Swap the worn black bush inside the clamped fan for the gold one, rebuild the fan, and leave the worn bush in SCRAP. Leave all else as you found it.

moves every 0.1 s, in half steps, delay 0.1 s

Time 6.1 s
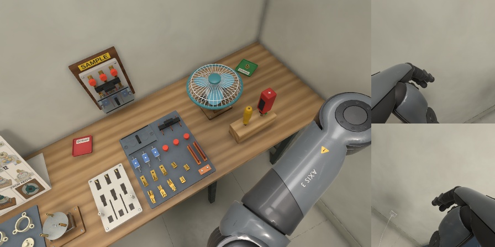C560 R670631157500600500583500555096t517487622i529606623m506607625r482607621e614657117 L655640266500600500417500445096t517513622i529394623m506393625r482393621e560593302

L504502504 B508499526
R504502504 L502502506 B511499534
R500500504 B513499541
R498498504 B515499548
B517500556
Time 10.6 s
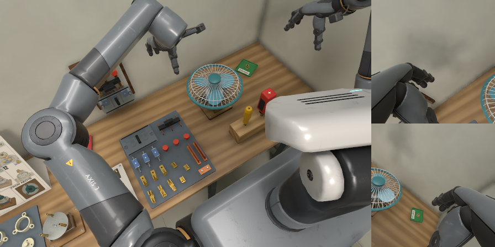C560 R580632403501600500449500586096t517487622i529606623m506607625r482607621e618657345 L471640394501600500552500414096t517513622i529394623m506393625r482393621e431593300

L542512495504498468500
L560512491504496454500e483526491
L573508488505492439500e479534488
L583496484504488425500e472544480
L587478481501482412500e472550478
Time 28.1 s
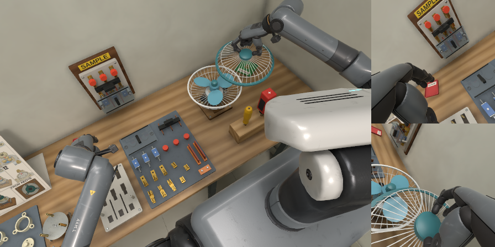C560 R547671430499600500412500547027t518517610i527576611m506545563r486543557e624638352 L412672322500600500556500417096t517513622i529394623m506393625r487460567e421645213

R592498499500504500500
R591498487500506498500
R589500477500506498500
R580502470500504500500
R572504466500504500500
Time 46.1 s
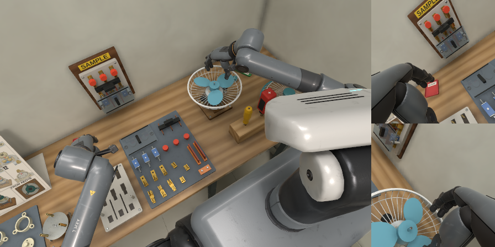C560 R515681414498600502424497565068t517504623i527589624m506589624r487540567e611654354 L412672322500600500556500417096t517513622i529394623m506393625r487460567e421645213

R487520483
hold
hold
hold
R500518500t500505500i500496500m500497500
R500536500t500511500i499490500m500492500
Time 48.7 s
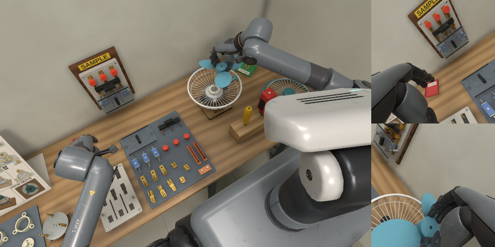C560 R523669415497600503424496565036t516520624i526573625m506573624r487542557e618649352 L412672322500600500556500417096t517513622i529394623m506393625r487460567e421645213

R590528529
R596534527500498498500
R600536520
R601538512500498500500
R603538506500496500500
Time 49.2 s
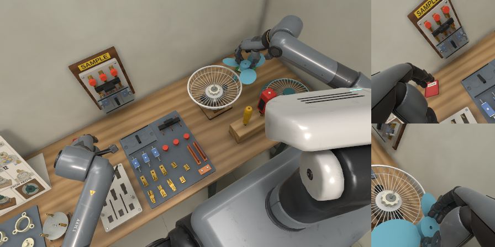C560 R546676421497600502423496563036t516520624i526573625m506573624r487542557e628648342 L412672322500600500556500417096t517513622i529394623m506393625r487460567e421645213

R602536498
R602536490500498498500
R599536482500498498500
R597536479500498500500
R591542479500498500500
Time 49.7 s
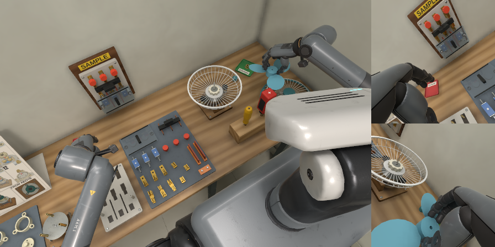C560 R575687420497600502421496561036t516520624i526573625m506573624r487542557e637648327 L412672322500600500556500417096t517513622i529394623m506393625r487460567e421645213

R581548480
R567554483498498498500
R549560486
R529560492500498500500
R514556497
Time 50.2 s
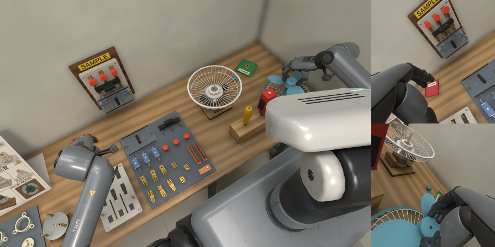C560 R596702414497600502420496560036t516520624i526573625m506573624r487542557e639652315 L412672322500600500556500417096t517513622i529394623m506393625r487460567e421645213

R504546498t503513498m500495499r500501499
R500532500
R498516500
hold
hold
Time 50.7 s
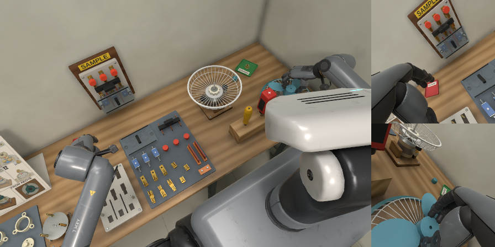C560 R597711414497600503419496559036t518520624i526573625m506572624r486543556e637654315 L412672322500600500556500417096t517513622i529394623m506393625r487460567e421645213

hold
R500502500t500507499i500496499m500498499 L507488512504506500500t500495502i499505501m500506500
R500500500t500501500i500500501m500499500 L516478523508512499500t500489502i499511501m500511500
Rt500499500i500501500m500501500 L527480538512520499500t500489502i499511501m500512500
Rt500498500i500502500m500502500 L534490550516524499500t500489500i499512500m500512500
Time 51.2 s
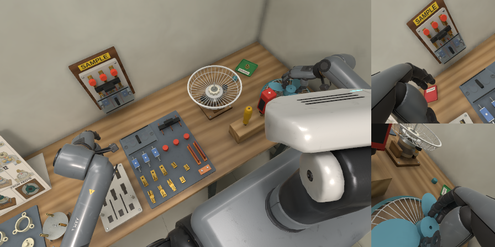C560 R597711414497600502419496559038t517519624i526574625m506573624r486543556e637654315 L414669325500600504550504414087t517505624i528403625m506401625r487460567e421645214

Rt500498500m500503500 L536498553518526499500t500490500i499512500m500512500
R498496500t500497500i500503500m500503500 L536502551520528498500t500491500i499511500m500512500
R500478498t500493500i501509500m500508501r500498504 L534504546520530498500t500489500i499511500m500512500
R500458498t500488500i501513500m500513501r500497506 L533506542520530498500t500489500i499510500m500511500
R496448500t500487499i501513499m500514500r500498507 L533506540520528498500t500490500i500505500m500505500
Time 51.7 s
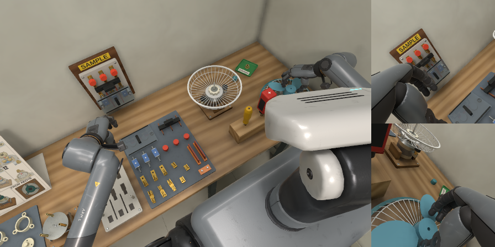C560 R597707414497600502420496559050t517513624i527581625m506579625r487542558e638654314 L424669340505598520526519405053t517490624i527420625m506420625r487460567e421650219

R492446501500502500500t500491500r500499506 L535506537520528498500t500501500i500501500m500501500
R478448500498504500500i500503500r500500505 L537506533520528498500t500488498i499508499m500508498r500499498
R462452499498506498500 L538506531520528498500t500500499i500502500m500502500r500500499
R446458498500508498500 L538506529520528498500t500492499i500504499m500504499
R430466497500508500500 L540506527520528498500t500502501i500497500m500497501r500500501
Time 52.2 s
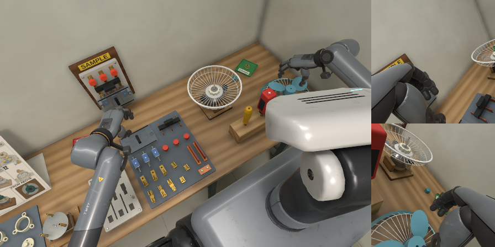C560 R591693414498600502422497562072t517502624i528591625m506591624r487540566e640650315 L435671350514592536500536407036t517480623i526427625m506427624r487460566e422654223

R416474498500508500500 L544506525520528498500
R408480497500510500500 L546508523520528498500
R403488495500512500500 L546508521520528498500t500501500
R397492496498512500500 L550506518520530498500
R395494496498514500500 L554506518518530499500
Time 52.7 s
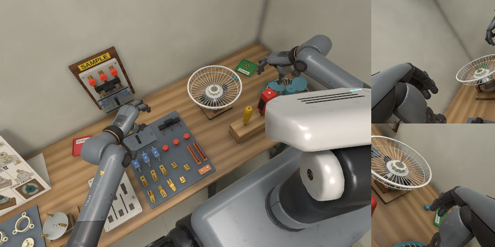C560 R566688413498600501428498570072t517502624i528591625m506591624r487540566e638650323 L448672357526584547476553419040t517481624i526425624m506425625r487460567e421654227

R397498496500514500500 L556510518518528499500
R395500496500512500500 L558516518518528499500
R395500496500512500500 L560518518518526499500
R397500496500512500500 L547524514514522501500
R397500494500510500500 L531530510510516501500
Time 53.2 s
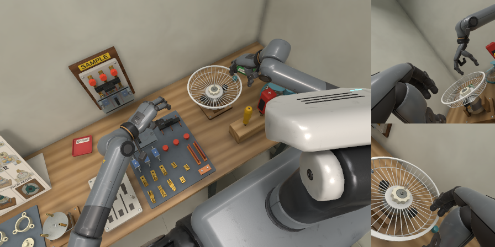C560 R537688412499600500438499578072t517502624i528591625m506591624r487540566e626656338 L464676362540575552458566438040t517481624i526425624m506425625r487460567e421658235

R397504494500510500500 L516520505506510500500
R405512495500508500500
R429520495500506500500
R458526497
R480518498
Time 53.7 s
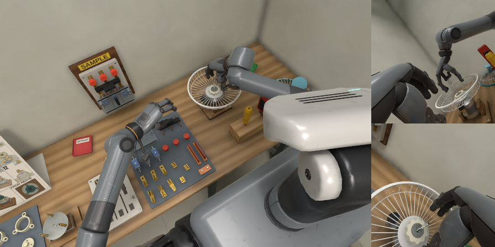C560 R513691411500600500444500583072t517502624i528591625m506591624r487540566e606663350 L467679363543573552454568443040t517481624i526425624m506425625r487460567e424663238

hold
hold
hold
R500520500t500501500i500498500m500497500
R500538500t500507500i499493500m500491500
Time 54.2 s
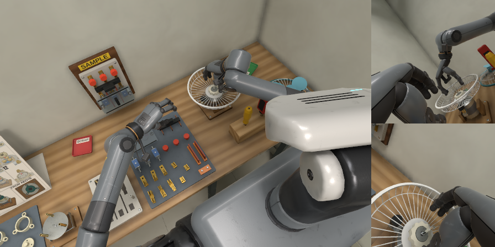C560 R512693411500600500444500583072t517502624i528591625m506591624r487540566e604664350 L468679363543573552454568443040t517481624i526425624m506425625r487460567e424663238

R500542500500502500500t500511500i499489500m500488500
R502536500t500510500i499489500m500488500
R502522500t500510500i499489500m500488500
R500506500t500509500i500495500m500495500
Rt500497500i499494500m500495500
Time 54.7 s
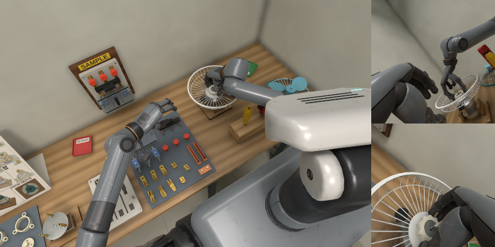C560 R512702411500600500445500583045t517513624i526576625m506575625r487540566e604667347 L468679363543573552454568443040t517481624i526425624m506425625r487460567e424663238

Rt500503499i500497499m500498499
Rt501513498i499492498m500493498r500500498 L500500500
Rt502525496i499489498m500490497r500500497
Rt502526495i499489498m500489497
Rt502528494i499486497m500487496r500500497
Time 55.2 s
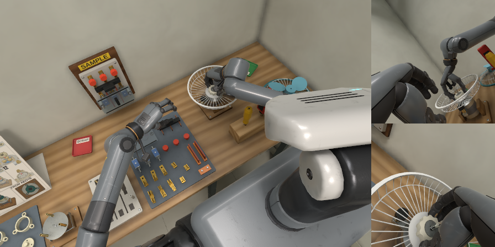C560 R512702411500600500445500583042t517515624i526574625m506573624r487540564e604667347 L468679363543573552454568443040t517481624i526425624m506425625r487460567e424663238

Ri499485497m500486496r500500497
hold
Rt503527494r500500497
hold
hold
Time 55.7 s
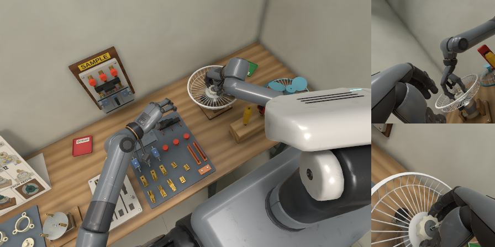C560 R512702411500600500445500583041t516515624i526573625m506572624r487540560e604667347 L468679363543573552454568443040t517481624i526425624m506425625r487460567e424663238

R500500500500484500500r500501498
R498500500500468500500
R500500500500464500500
R500500500500464500500r500501499
R500500500500464500500
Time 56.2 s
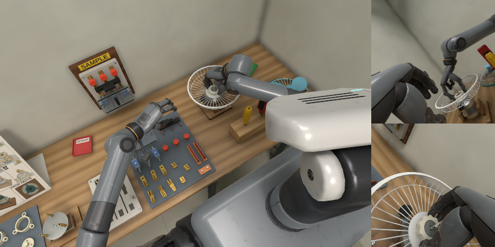C560 R512702411500600500428500569041t517515624i526573625m506572624r487541558e606664349 L468679363543573552454568443040t517481624i526425624m506425625r487460567e424663238

R500500500500464500500
R500500500500464500500
R500500500500468500500
R500500500500480500500
hold
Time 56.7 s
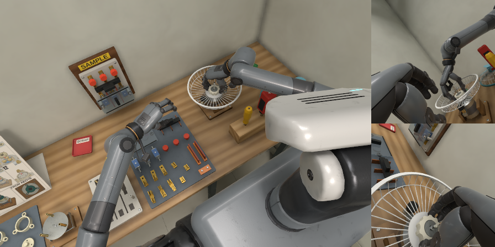C560 R512702411500600500410500543041t518515624i526573625m506572624r487542557e609658353 L468679363543573552454568443040t517481624i526425624m506425625r487460567e424663238

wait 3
R500502500
hold
hold
R506500500t501514498i499493499m500493498
R512498497t500499500i500499500m500499500
R515498481i500501500m500501500e521492492
R512500467t500497500
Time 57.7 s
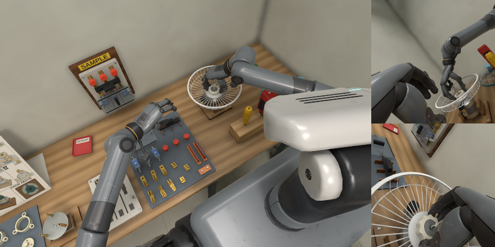C560 R512702411500600500409500542043t518515624i526575625m506574625r487542557e610657353 L467679363543573552454568443040t517481624i526425624m506425625r487460567e424663238

R498500472t500497500i500499500m500498499
R481502487t500496500i500500499m500495499 L504496498
R468502500i500502500m500494498
R469500514t500499500m500496499
R486500527t500501500i500503500m500501500r500499503 L498502500
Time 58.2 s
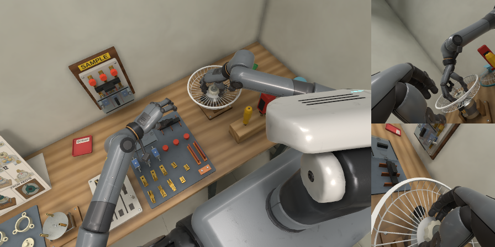C560 R509702407500600500409500542050t517511624i526577625m506577625r487542557e609658353 L468679363543573552454568443040t517481624i526425624m506425625r487460567e424663238

R511500539t499503500m500503500r500499504
R520500555t497507500
R521500559t495511500
R527500538t497513500
R535500509
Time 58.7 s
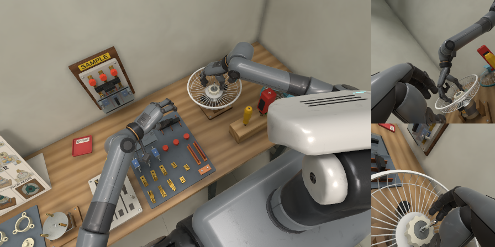C560 R511701417500600500409500542055t517508624i527580625m506579624r487541561e605656356 L468679363543573552454568443040t517481624i526425624m506425625r487460567e424663238

R539502483t501500500
R534500469t501497500m500500501
R509500465
R485502461t500497500i500497500
R476502450i499492500
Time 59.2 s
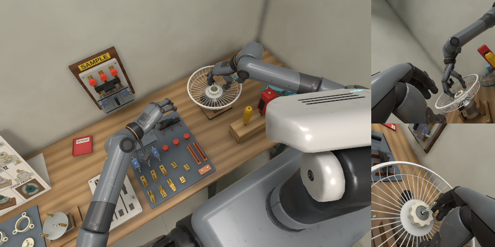C560 R518701415500600501409499542053t517513624i527586625m506579625r487541561e613654353 L468679363543574552454568443040t517481624i526425624m506425625r487460567e424663238

R480500449i499489500
R477500468i499488500m500497499
R473500488m500493498
R466502505i500499500m500493499 L504500502
R467500517i500503500m500495499
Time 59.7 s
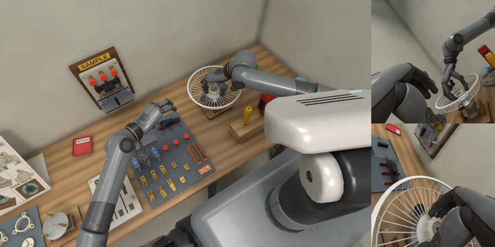C560 R511701406500600500409500542050t517512624i526576625m506581625r487541561e610657352 L468679363543573553454568443040t517481624i526425624m506425625r487460567e424663238

R486500527t500501500i500504500m500499500r500499501 L498500500
R509498539t500504500m500501500r500499502
R520498555t497508500i500502500m500502501
R521500561t496512500r500500501
R525500540t497514500
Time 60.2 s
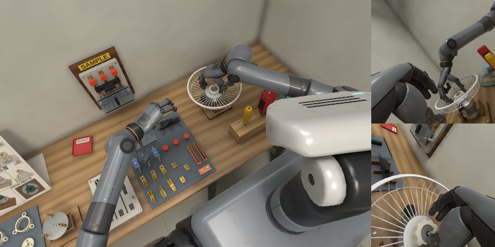C560 R510701414500600500409500542059t519504624i527579625m506578624r487540563e606657356 L468679363543573553454568443040t517481624i526425624m506425625r487460567e424663238

R535500509
R539500481t501500500
R534500469t501497500
R509500465t501496500
R485502461t500498500r500500501
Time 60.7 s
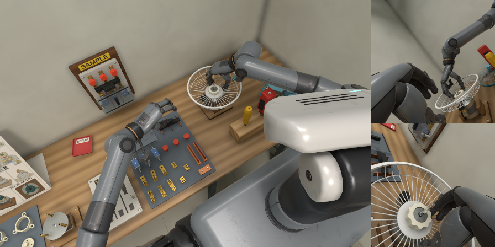C560 R518701416500600501409499542049t517515624i527582625m506579625r487540563e612654354 L468679363543573553454568443040t517481624i526425624m506425625r487460567e424663238

R476502450i499492500
R480500449i499489500
R477500466i499489499m500497499
R473500488i499492499m500493499
R466502507i500499500m500492499
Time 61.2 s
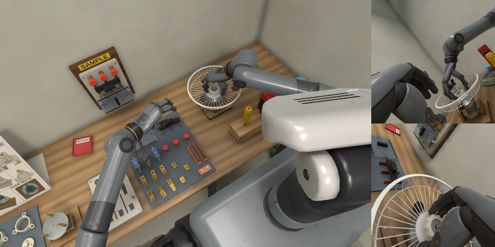C560 R512701406500600501409500542052t517513624i526578625m506585625r487540564e612657352 L467679363543573553454568443040t517481624i526425624m506425625r487460567e424663238

R465500517i500503501m500495499
R486500527m500499500r500500501
R509498539t500504500m500502500
R520498555t497509500i500502500
R521500561t496512500
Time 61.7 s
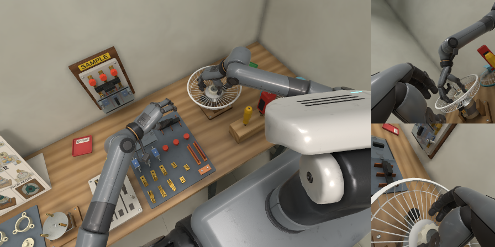C560 R509701411500600500409501542058t521504624i526579625m506578624r487540565e606657355 L468679363543573553454568443040t517481624i526425624m506425625r487460567e424663238

R525500540t497515499
R535500509
R539498483500500500500t500501500
R532498469t501496501
R509500463
